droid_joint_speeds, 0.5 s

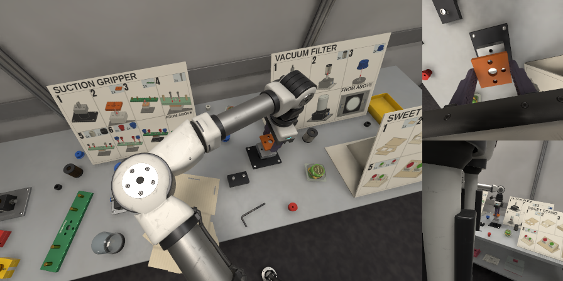R joints -10 102 88 107 77 89 17, 579 -335 118, 0 1 -100, 91 -42 -1, 53. Torso joints 604. Base. Camera 445 -16 655, 41 -27 -87, -60 -80 -4

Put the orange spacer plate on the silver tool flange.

[0.00, -0.04, 0.06, 0.02, 0.06, -0.05, -0.01, 0.60, 0.000, 0.000, 0.000, 0.000]
